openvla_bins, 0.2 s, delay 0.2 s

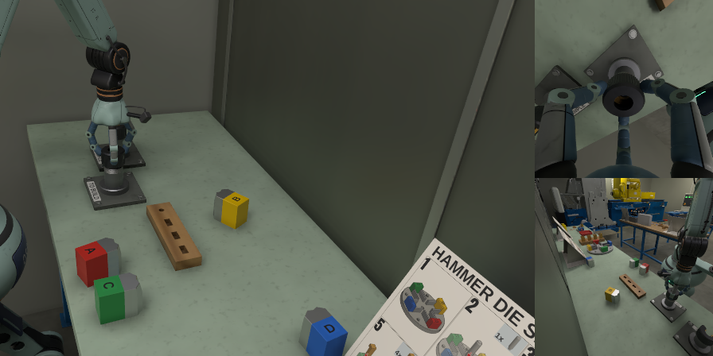R -392 -63 1279, -11 87 48, -66 30 -69, 52, tips 0 -35 146, 30 16 146, -28 16 146. Base. Camera 728, 11 -87 -49

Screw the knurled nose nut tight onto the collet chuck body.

127 131 130 128 128 128 66 128 128 128 128 128 128 128 128 128 128 128 128
